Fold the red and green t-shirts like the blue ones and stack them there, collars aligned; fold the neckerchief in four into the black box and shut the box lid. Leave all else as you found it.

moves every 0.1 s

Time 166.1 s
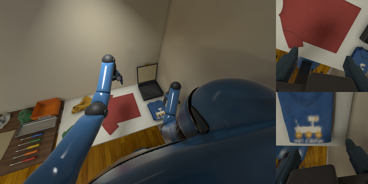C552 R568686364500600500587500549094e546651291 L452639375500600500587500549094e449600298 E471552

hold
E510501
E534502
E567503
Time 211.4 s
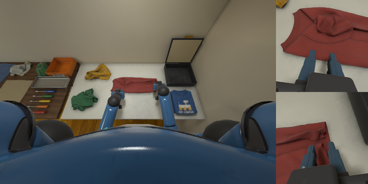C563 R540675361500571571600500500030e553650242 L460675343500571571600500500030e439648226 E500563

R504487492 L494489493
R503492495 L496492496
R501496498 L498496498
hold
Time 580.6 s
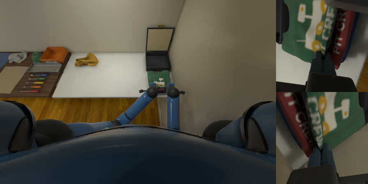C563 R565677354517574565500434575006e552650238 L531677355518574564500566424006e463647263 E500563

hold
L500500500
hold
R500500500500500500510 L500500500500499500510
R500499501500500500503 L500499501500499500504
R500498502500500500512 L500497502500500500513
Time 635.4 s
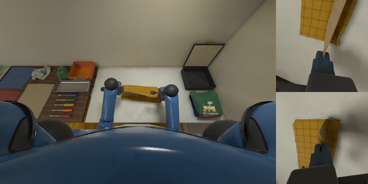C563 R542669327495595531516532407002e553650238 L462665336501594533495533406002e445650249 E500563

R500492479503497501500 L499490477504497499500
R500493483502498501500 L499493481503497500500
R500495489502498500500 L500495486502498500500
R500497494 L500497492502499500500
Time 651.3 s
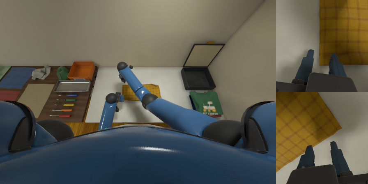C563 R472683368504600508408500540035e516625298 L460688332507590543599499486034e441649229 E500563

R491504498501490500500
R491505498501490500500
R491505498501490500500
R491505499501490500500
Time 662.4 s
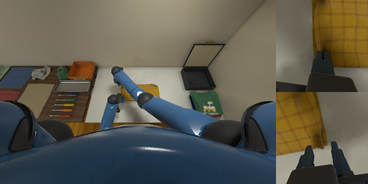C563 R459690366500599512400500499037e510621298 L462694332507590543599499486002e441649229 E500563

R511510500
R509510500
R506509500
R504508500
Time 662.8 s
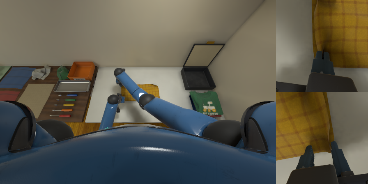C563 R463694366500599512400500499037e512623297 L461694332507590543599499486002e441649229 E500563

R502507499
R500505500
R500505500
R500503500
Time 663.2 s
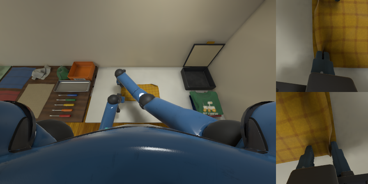C563 R463697366500599512400500499037e512623297 L462694332507590543599499486002e441649229 E500563

R500502500
R500502500500500500497
hold
hold
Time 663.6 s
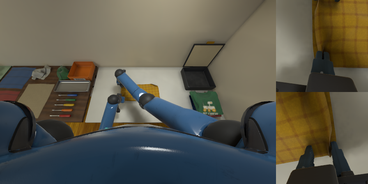C563 R463697366500599512400500499037e512623298 L461694333507590543599499486002e441649229 E500563

hold
R500502500500500500496
hold
R500502499500500500503
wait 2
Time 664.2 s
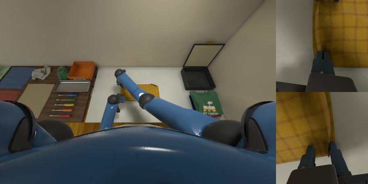C563 R463697366500599512400500499032e512623298 L461694333507590543599499486002e441649229 E500563

R500502500500500501497
hold
hold
R500502500500500500493
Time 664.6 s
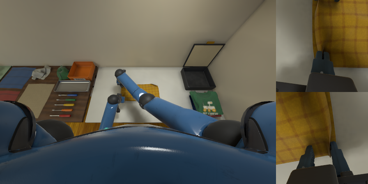C563 R463697366500599512400500499035e512623298 L461694333507590543599499486002e441649229 E500563

R500502500500500500504
hold
R500502499500500500495
hold
R500502500
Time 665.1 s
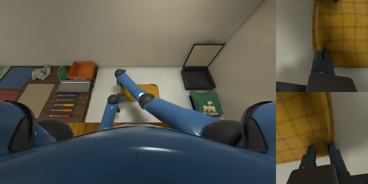C563 R463697366500599512400500499029e512623298 L461694332507590543599499486002e441649229 E500563

hold
hold
R500502500500500500495
hold
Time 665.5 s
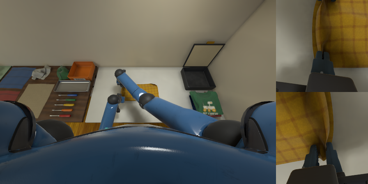C563 R463697366500599512400500499019e512622298 L461694333507590543599499486002e441649229 E500563

hold
R500502500500500501495
hold
hold
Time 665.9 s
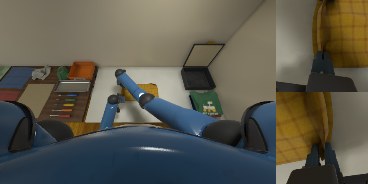C563 R463697366500599512400500499014e512623298 L461694333507590543599499486002e441649229 E500563

R500502500500500500495
hold
hold
R499502499501500500496
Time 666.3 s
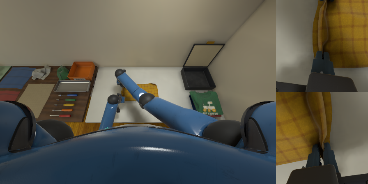C563 R463697366500599512400500499011e512623298 L461694333507590543599499486002e441649229 E500563

R499502499501500500496
R500502500
hold
hold
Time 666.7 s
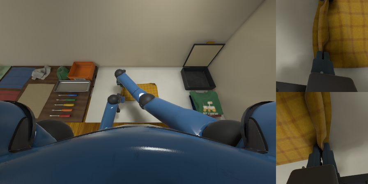C563 R463697366500599513400500499009e512623297 L461694333507590543599499486002e441649229 E500563

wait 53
R500501500
R500498500
R500494500
R500490500
R500489499
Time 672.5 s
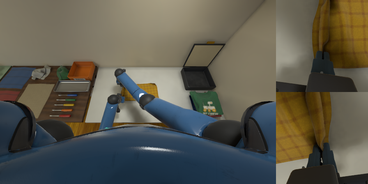C563 R463694366500599513400500499008e512624296 L462694332507590543599499486002e441649229 E500563

R500491499
R500494500
hold
hold
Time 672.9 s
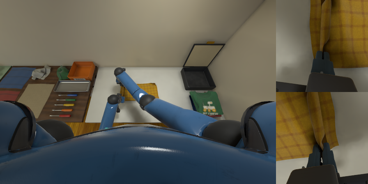C563 R463692366500599513400500499008e513624296 L461694332507590543599499486002e441649229 E500563

hold
R500503500
R500505500
R499506500
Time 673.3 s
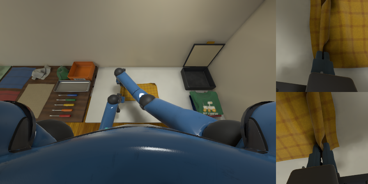C563 R463693366500599513400500499008e513624296 L461694332507590543599499486002e441649229 E500563

R499506500500500500505 L500500500500500500510
R498504500 L500500500500500500506
R496501500500500500513 L501499500500500500508
R495499500
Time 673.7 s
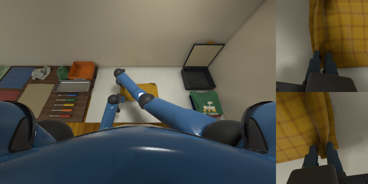C563 R462695366500599513400500499021e511623297 L462694332507590543599499486012e441649229 E500563

R495499500500500500511 L502500499
R495500499 L502500499500500500504
R496500499 L501500500500500500505
R498500500
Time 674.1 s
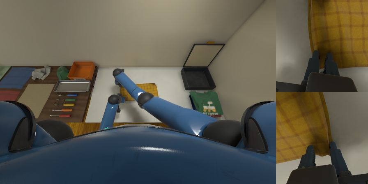C563 R460695366500599512400500499032e510621298 L462694332507590543599499486014e441649229 E500563

R499499500500500500504 L500499500
R499498500
R499498500500500500503 L500498500
R500495500 L500495499500499500503
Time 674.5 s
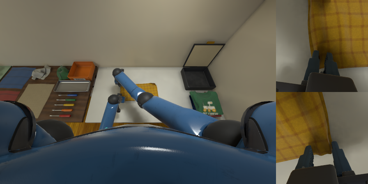C563 R460694366500599512400500499039e510620298 L462694332507590543599499486018e441649229 E500563

R501492499500500500504 L499492498499497500500
R501488499 L499488497498495500500
R501485499500500500503 L499485497498494500500
R501483500 L498485497498494500500
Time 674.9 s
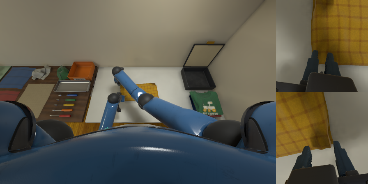C563 R460688366500599513400500499046e510622297 L462688331504591541600499494017e441649230 E500563

R501484500500500500504 L498486497498495500500
R501488500 L499488498498496501503
R501492499 L499492499498497501500
R501496500 L500496499499498500500
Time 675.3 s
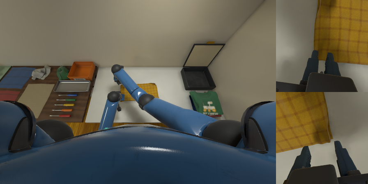C563 R460683366500599513400500499050e511623296 L461684330501592539600500499017e441649232 E500563

hold
L500500500
hold
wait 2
B500496500
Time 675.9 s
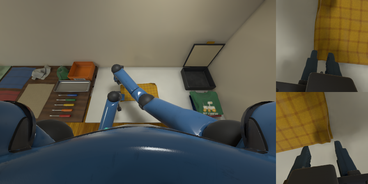C563 R461684366500599513400500499050e511623296 L461684330501592539600499500020e441649233 E500563

B500486500
B501472500
B501459500
B501450500
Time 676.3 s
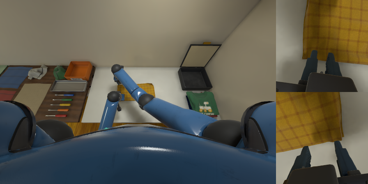C563 R462684366501599513400501499050e513623297 L462684330501592539600499499020e443649233 E500563

B501446499
B502447499
B501453500
B501464501
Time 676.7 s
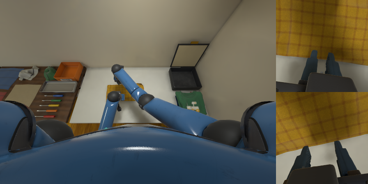C563 R460683366499599513400500499050e510623296 L460684330500592539600500500020e440649233 E500563

B501478500
B500491500
hold
hold
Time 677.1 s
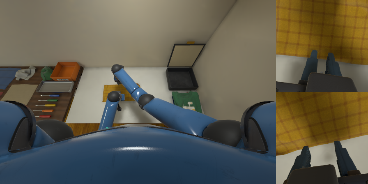C563 R460684366500599512400500499050e511623296 L461684330500592539600500500020e440649232 E500563

hold
hold
hold
hold
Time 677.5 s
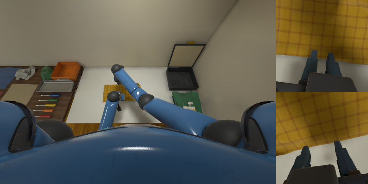C563 R460684366500599513400500499050e511623296 L461684330501592539600499500020e441649233 E500563

hold
hold
R499502500 L500502501500499500507
R500505500500499500500 L501505502500499500514
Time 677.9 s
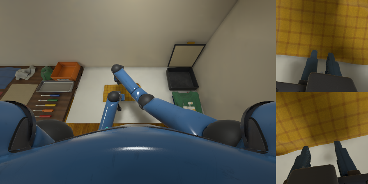C563 R461684366500599513400500499050e511623297 L461684331501592539600499500020e441649233 E500563

R499509501500498500500 L501508503500498500500
R498512501500497500500 L501510503500498500522
R498514501500497500500 L500513504500498500500
R498514501500497500500 L500513504500497500508
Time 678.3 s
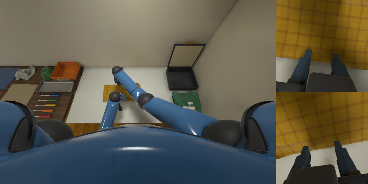C563 R460688366500599512400500496050e510622297 L461688332500592539600499502042e441649233 E500563

R498513500 L500512503
R499511500500499500500 L501510502500499500500
R500509500 L501508501
R500507500 L501507500
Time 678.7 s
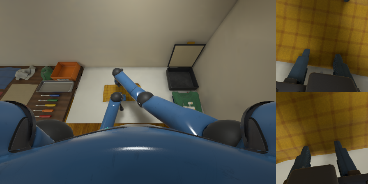C563 R459694366500599512400500493050e509620299 L462694333498592538600499505050e441649234 E500563

R500506500 L500506500
R500505500 L500506499
R500505500 L500504499
R500503500 L500503499
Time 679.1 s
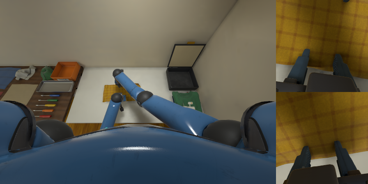C563 R459697367499599512400500493050e509619299 L462696333498592539600499505050e441649234 E500563

hold
hold
R500502500500500500492 L500503500500500500493
hold
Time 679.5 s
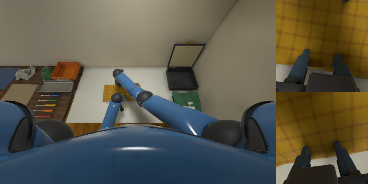C563 R459697367499599512400500493050e508619300 L462696333498592539600500505048e441649234 E500563

hold
hold
hold
hold
R501502500500500500495 L500503499499500499495
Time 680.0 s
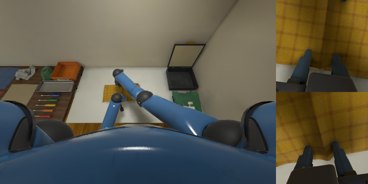C563 R459697367499599512400500493042e508619300 L462696333498592539600500505043e441649234 E500563

hold
hold
R500502499500500500495 L500503500500500500494
hold
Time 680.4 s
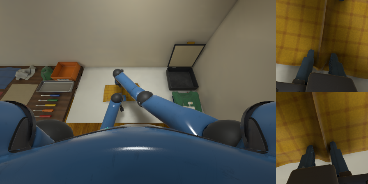C563 R459697367499599513400500493033e509619300 L462696333498592539600500505032e441649234 E500563

hold
R501502500500500500494 L500503500499500500494
hold
hold
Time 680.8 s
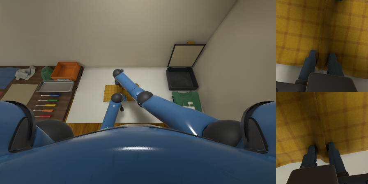C563 R459697367499599513400500493027e509619299 L462696333498592539600500505027e441649234 E500563

hold
R500502500500500500494 L500503500500500499494
hold
hold
hold
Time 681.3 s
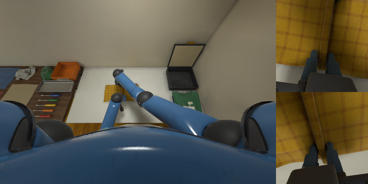C563 R459697367499599513400500493021e509619299 L462696334499592539600499505021e441649234 E500563

R500502500499500500494 L500503499499500500494
hold
hold
hold
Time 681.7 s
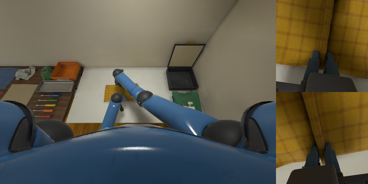C563 R459697367499599512400500493015e509619300 L462696333498592539600499505015e441649234 E500563

R501502499500500500495 L500503500500500500495
hold
hold
hold
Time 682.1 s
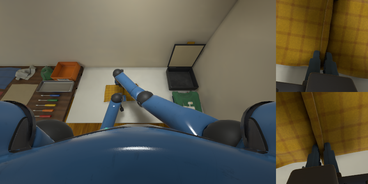C563 R459697367499599513400500493012e509619300 L462696333498592539600500505012e441649234 E500563

R500502500500500500495 L500503500499500500495
hold
hold
hold
R501502500500500500495 L500503499500500500495
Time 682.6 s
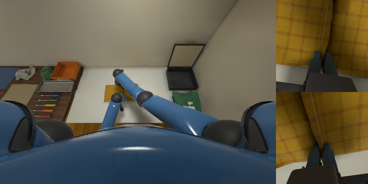C563 R459697367499599513400500493010e509619300 L462696333498592539600500506009e441649234 E500563

hold
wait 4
R500501500 L500501500
R500499500 L500499500
R500495500 L500495500
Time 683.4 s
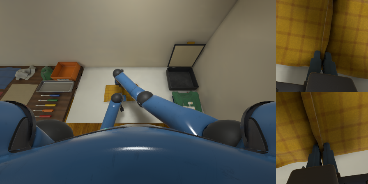C563 R459697367499599513400500493009e509619299 L462696333498592539600500505009e441649234 E500563

R501490499 L500490500
R500487499 L500488499
R500487499 L500487499
R500489500 L500489500
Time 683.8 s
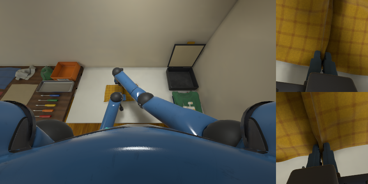C563 R459692366499599513400500493009e510621298 L462691333498592539600500505009e441649234 E500563

R500492500 L500492500
R500495500 L500495501
hold
hold
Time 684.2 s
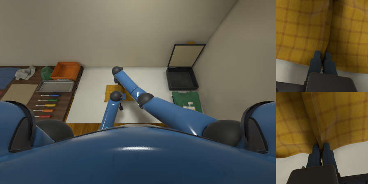C563 R459689366499599513400500493009e510622297 L462689333498592539600500505009e441649235 E500563

L500500499
hold
R500498500 L500498500
R500494500 L500494500
